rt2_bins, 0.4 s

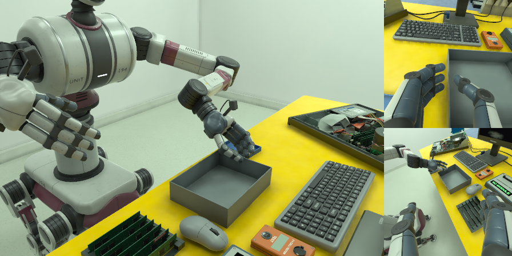R 581 -280 260, 24 79 -56, 91 -38 -15, 126, tips 0 -75 145, 23 74 147, 0 74 147, -23 74 147. L 700 132 61, 81 -5 -59, -3 -100 3, 15, tips 0 19 145, 23 -14 146, 0 -14 146, -23 -14 146. Camera 1079 -550 480, -58 71 -40, 77 64 0

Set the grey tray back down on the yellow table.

0 128 128 128 128 128 128 0 128 128 128 128 128 128 128 128 128 128 128 128 110 128 182 128 129 128 135 128 136 128 128 118 128 128 118 128 128 118 128
